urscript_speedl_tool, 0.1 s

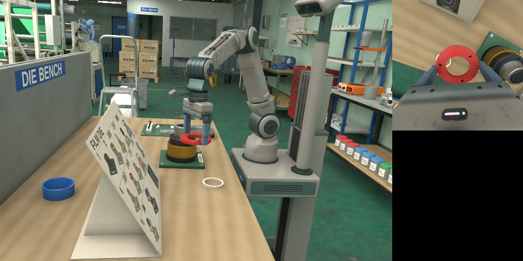R 17 318 1024, 0 100 0, -54 0 84, 102. Base. Camera 471, 2 28 96, 100 -6 0

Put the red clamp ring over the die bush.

speedl(in_tool([-0.075, 0.201, -0.067, 0.07, 0.03, -0.50]), a=5)
rq_move(43)
set_base([0.000, 0.000, 0.00])
